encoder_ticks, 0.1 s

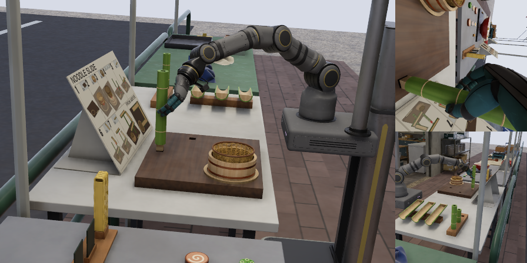R joints -29 52 18 52 11 26 -90, 581 453 154, 68 11 -72, -18 98 -1, 26, tips 14 19 105, 17 58 105, 3 57 105. Torso joints 501. Base. Camera 399 1877 582, 5 -95 -32, -100 -7 6
1713,2641,2249,2645,2179,2345,1027,26,14,19,105,17,58,105,3,57,105,501,0,0,2048

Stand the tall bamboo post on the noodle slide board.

1716,2641,2253,2657,2180,2333,1022,12,15,31,102,17,49,103,4,54,105,501,0,0,2048
